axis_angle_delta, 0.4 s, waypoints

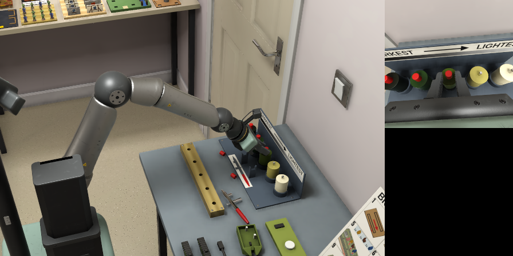R 84 -653 86, 0 -71 -71, -100 0 1, 24. Base. Camera -1084 -27 1241, 74 -24 -63, -30 -95 1

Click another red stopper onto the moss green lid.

position: 0.0 0.0 1.3
base: 0.0 0.0 0.0
